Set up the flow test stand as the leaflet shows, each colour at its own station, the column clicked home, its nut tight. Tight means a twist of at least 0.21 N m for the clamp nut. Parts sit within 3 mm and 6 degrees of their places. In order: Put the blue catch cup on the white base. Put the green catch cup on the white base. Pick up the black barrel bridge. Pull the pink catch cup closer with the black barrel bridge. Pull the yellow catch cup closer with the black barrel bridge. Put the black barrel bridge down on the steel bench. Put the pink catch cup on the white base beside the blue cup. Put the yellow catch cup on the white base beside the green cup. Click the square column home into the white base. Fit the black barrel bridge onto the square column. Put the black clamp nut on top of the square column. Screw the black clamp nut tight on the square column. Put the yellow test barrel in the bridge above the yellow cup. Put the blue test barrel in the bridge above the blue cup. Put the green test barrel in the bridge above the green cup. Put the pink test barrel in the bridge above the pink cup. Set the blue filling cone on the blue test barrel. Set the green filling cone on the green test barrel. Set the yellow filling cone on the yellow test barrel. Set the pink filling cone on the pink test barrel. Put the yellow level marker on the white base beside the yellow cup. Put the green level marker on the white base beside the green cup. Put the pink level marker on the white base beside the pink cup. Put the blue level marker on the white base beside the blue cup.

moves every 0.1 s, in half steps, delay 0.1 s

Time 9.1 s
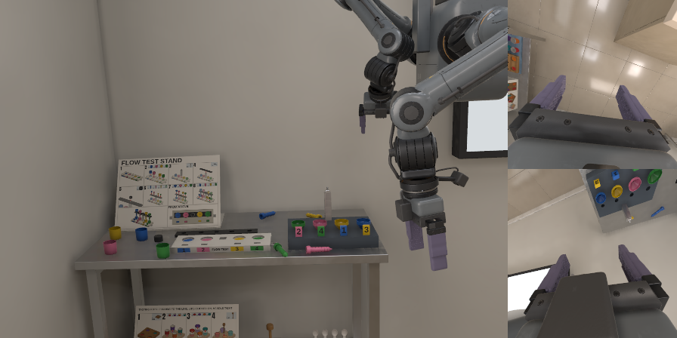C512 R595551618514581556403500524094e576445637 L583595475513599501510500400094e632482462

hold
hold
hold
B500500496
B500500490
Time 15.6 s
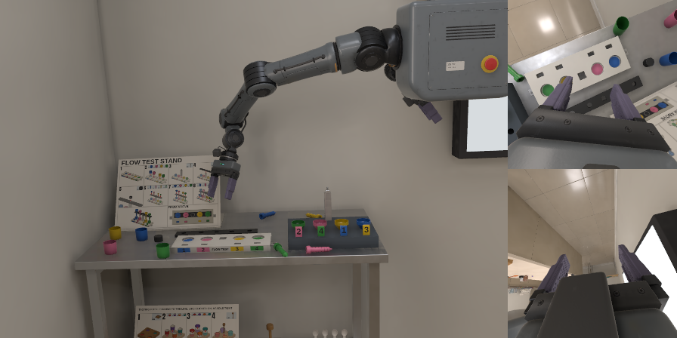C512 R653551667557581491515500599094e671445687 L461611668471588462422501562071e504508639

L427524509490536512500
L427522509491536513500
L427520511493536515500
L427520511493536515500
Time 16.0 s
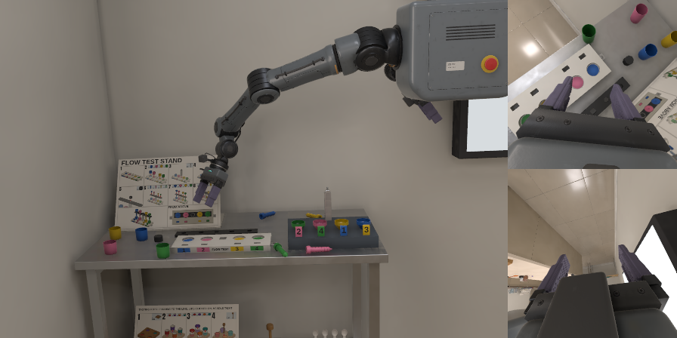C512 R653551667557581491515500599094e671445687 L443617669452581466443501582071e508515644

L427522511495536515500
L429522513495536515500
L430520511495536515500
L437520512498534514500
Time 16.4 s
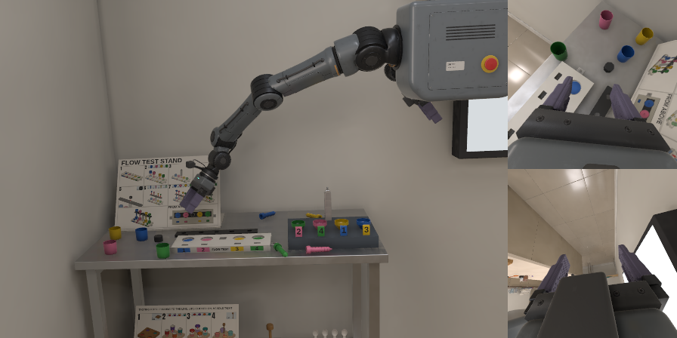C512 R653551667557581491515500599094e671445687 L428622672437574477467501594071e510520646

L451514508501524511500
L469510508499516507500
L484504507
L495502503502504501500
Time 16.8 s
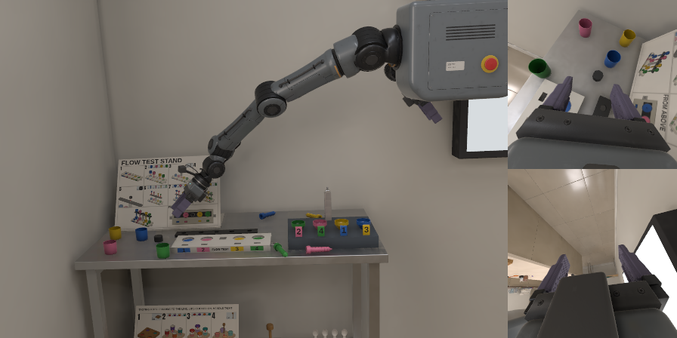C512 R653551667557581491515500599094e671445687 L420624673431570485480501598071e513525647

hold
hold
L502500501
R500502500
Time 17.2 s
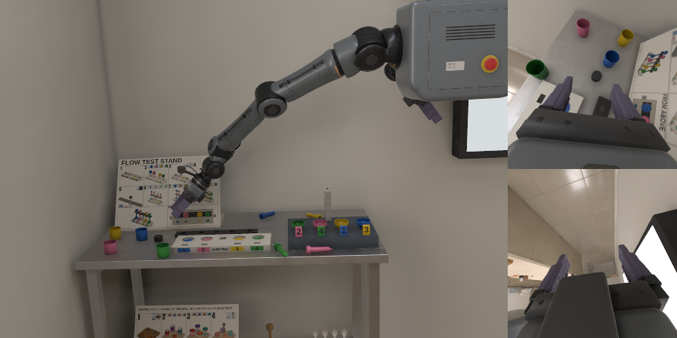C512 R653551667557581491515500599094e671445687 L420624673430570486480500598071e512525647

R500504500 L500498500
R500508500e500508500 Le493494499
R500512500e501514498 Le488494495
R500516500e501516498 Le487496491
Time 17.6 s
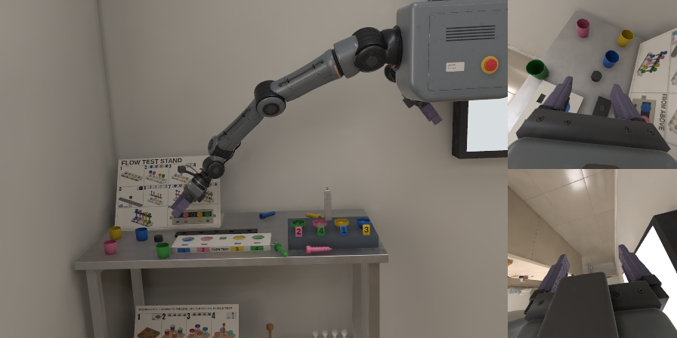C512 R653553667557581491515500599094e671447687 L420624673430570486480500598071e511524646

R500518500e500518500 Le486498488
R500520500e500522500 Le488498487
R500524500e500524500 Le486500486
R500526500e500526500 Le486500486
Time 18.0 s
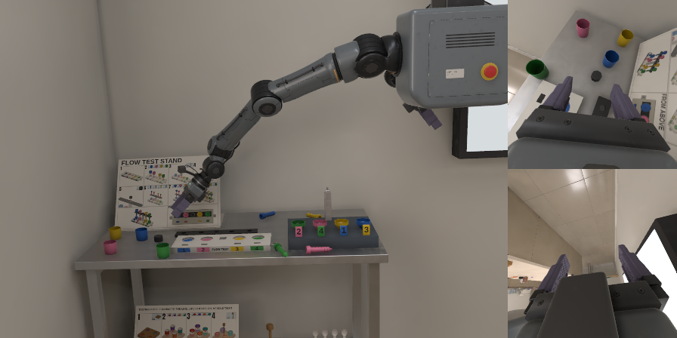C512 R653557667557581491515500599094e671452687 L420624673430570486480500598071e508524643

R500530500e500530500 Le487502484
R500532500e500534500 L500498500e486504483
R500536500e500536500 Le487506481
R500536500e500536500 Le489508482
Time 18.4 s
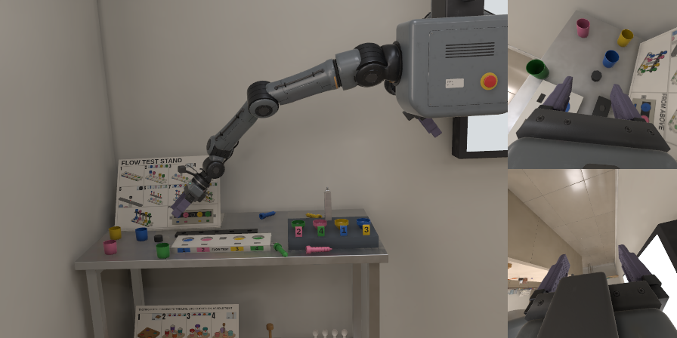C512 R653564667557581491515500599094e671459688 L420624673430570486480500598071e505524639

R500538500e500538500 Le490510484
R500540500e500540500 Le491512482
R500542500e500542500 L498500499e491514482
R500544500e500542500 Le493514481
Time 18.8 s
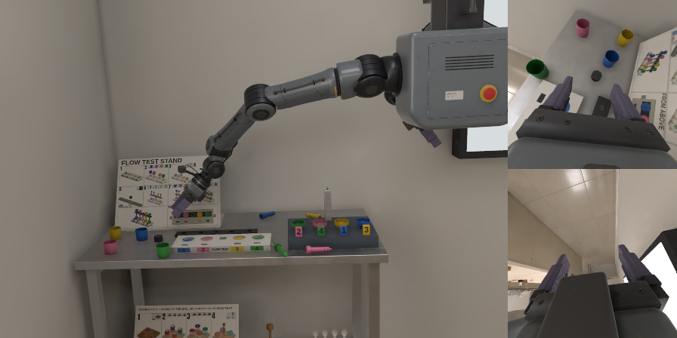C512 R653573667557581491515500599094e671468688 L420624673430570486480500598071e503527635

R500544500e499544502 Le493516481
R500544500e499544502 Le494516482
R500546500e499544502 Le496518483
R500544500e499542502 Le496520483
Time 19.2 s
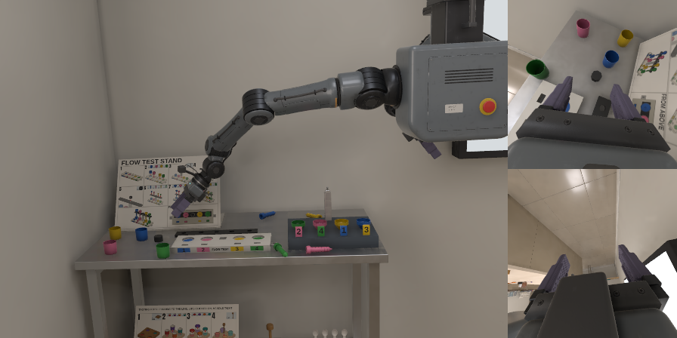C512 R653583667558581491516500599094e670478688 L420624673430570486480500598071e502530631

R500540500e500538500 Le497520485
R500538500e500538500 Le497520485
R500538500e500538500 Le497522485
R498538499e500538500 Le499522486
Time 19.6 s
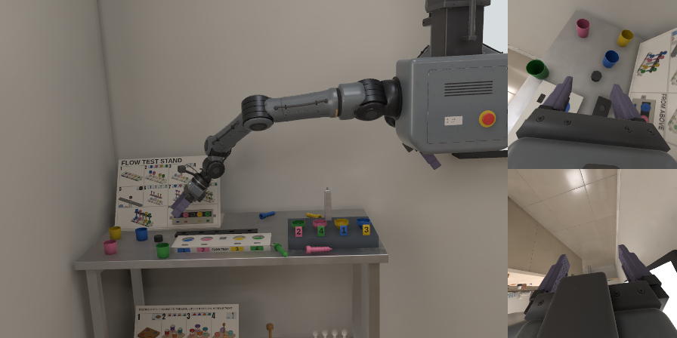C512 R653592667557581491515500599094e670486688 L420624673430570486480500598071e501535627

R500538500e500538500 Le499524486
R500540500e500540500 Le499526486
R500540500e500540500 Le499528486
R500538500e500538500 Le500528487
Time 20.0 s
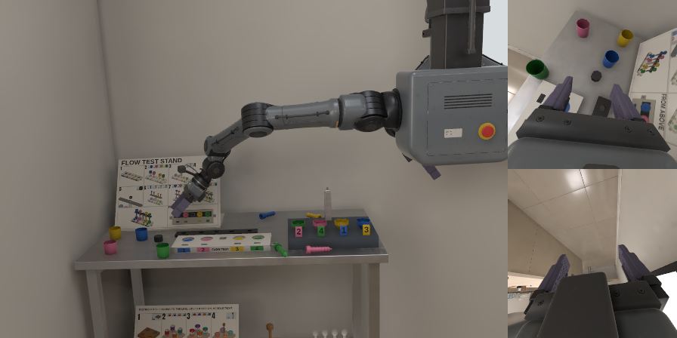C512 R653601667557581491515500599094e670495688 L420624673430570486480500598071e501540624

R500536500e501538498 Le499526489
R500534500e504536498 Le499530489
R500532500e504536498 Le499532489
R500530500e501532498 Le499528492
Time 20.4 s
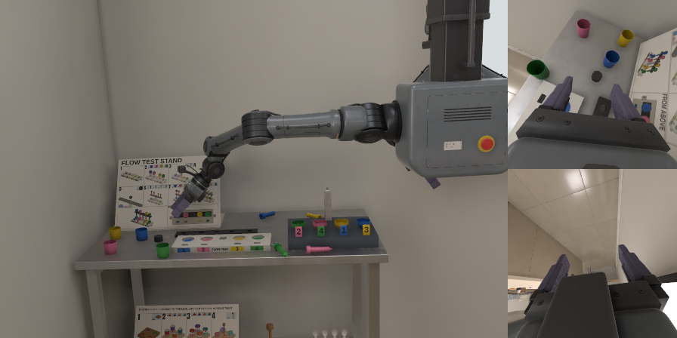C512 R653609667557581491515500599094e671503688 L420624673430570486480500598071e501546621

R500526500e501526498 Le501522493
R500522500e500522500 L500502500e500520494
R500522500e500522500 Le500518497
R500520500e500518500
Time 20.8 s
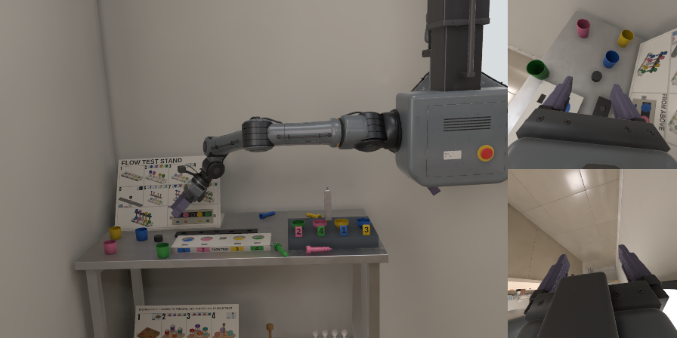C512 R653614667557581491515500599094e671509687 L420624673430570486480500598071e501551620

R500514500e500514500
R500510500e500510500
R500508500
hold
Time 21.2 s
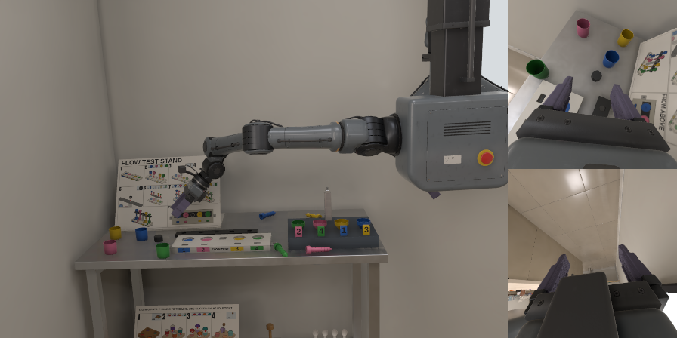C512 R653616667557581491515500599094e671511687 L420624673430570486480500598071e501552619

hold
hold
L492504501500504503500
L482508503499510504500
L466512506499516507500
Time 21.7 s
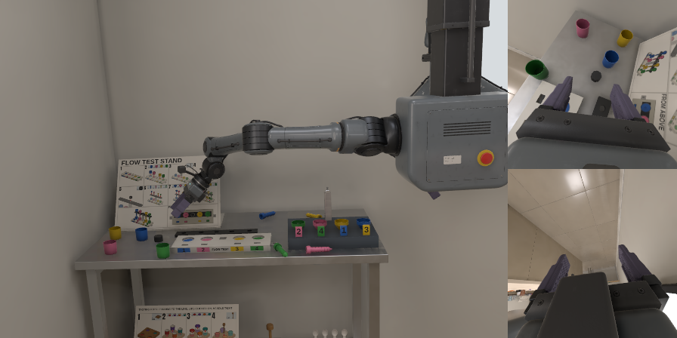C512 R653616667557581491515500599094e671511687 L419624673429569488483500598071e501552619

L453516509499522510500
L444518510500528513500
L441520510501532514500
L440518512501534514500
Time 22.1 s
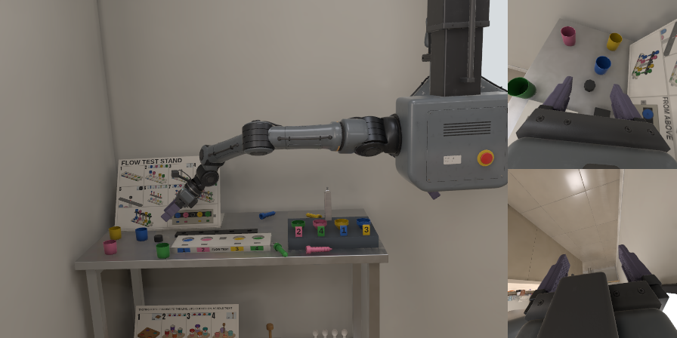C512 R653616667557581491515500599094e671511687 L408628675423564500500500600071e501552618

L440518512501532514500
L444518513502530513500
L451516511504528511500
L464510509503522508500
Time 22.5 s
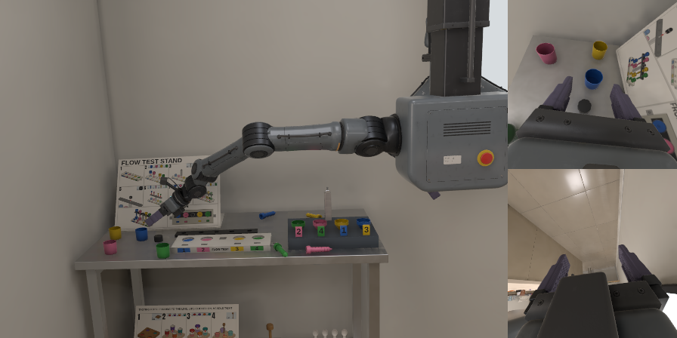C512 R653616667557581491515500599094e671511687 L396632677419556519523500597071e501555621

L478506505502514507500
L490504502
L497502503
hold
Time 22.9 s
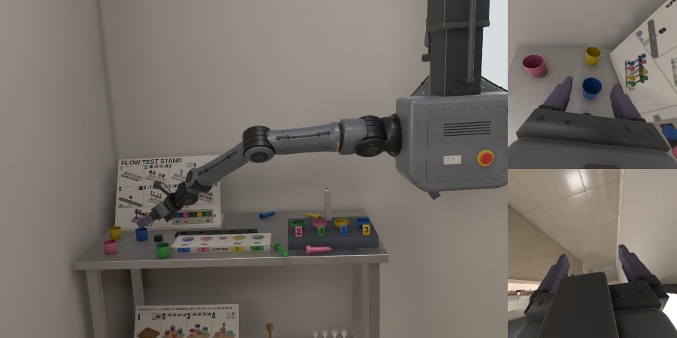C512 R653616667557581491515500599094e671511687 L392633678419553526531500595071e501557622

hold
L496508502500502500500
L489518504
L482530509
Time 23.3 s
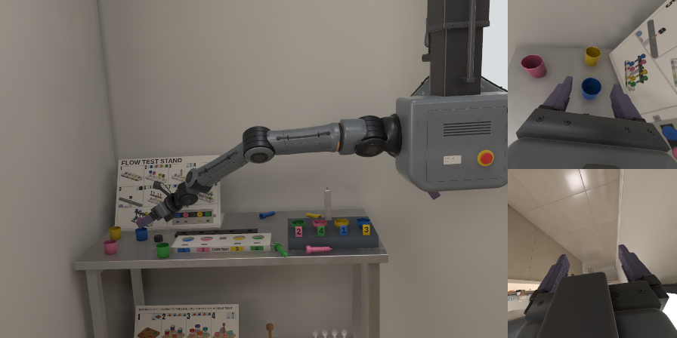C512 R653616667557581491515500599094e671511687 L391634679419553527532500595071e501560624

L478536510
L481536507
L485528505
L489520504
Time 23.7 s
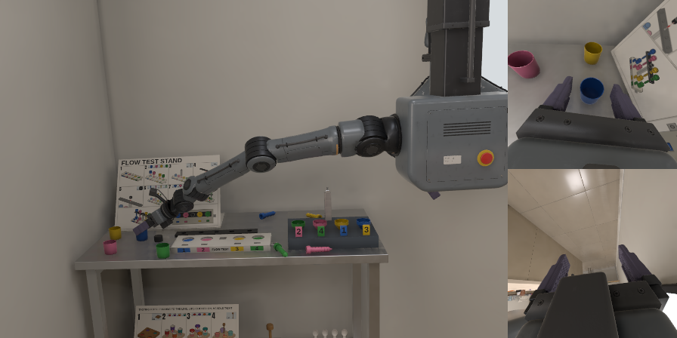C512 R653616667557581491515500599094e671511687 L386642680419553527532500595071e503570633

L493512502
L496506502
hold
hold
